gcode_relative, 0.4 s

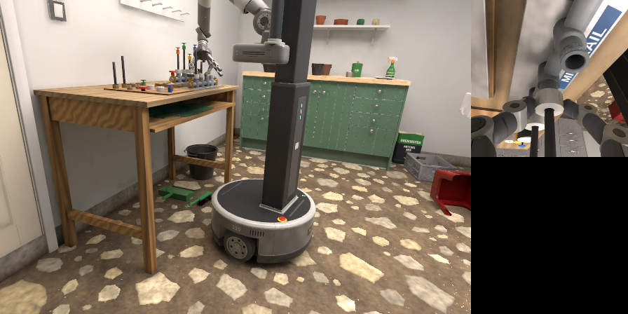R 501 -50 930, -28 41 -87, -87 -49 5, 31, tips 0 -29 175, 30 115 164, 0 25 177, -30 117 164. Base. Camera -606 1357 999, 49 -81 -32, -85 -52 5

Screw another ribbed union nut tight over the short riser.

G91 G1 X-3.6 Y-0.9 Z-0.2 A0.0 B0.2 C-38.7 S15.6
M100 (thumb) 0.0 -3.3 1.9
M100 (index) 0.0 -9.4 5.9
M100 (middle) 0.0 4.1 2.9
M100 (ring) 0.0 -8.9 6.0
